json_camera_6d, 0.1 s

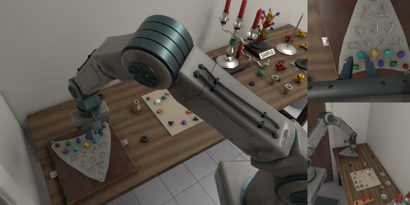R -203 111 841, -3 71 71, -87 34 -37, 25. Base. Camera 746, 2 -70 -71
{"arm": {"position": [-0.203, 0.111, 0.841], "rotation": [0.500, 0.622, -0.602, -0.866, 0.338, -0.369], "gripper": 0.025}, "base": [0.000, 0.000, 0.000]}

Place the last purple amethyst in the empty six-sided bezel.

{"arm": {"position": [-0.171, 0.093, 0.837], "rotation": [0.530, 0.610, -0.589, -0.848, 0.360, -0.390], "gripper": 0.025}, "base": [0.000, 0.000, 0.000]}
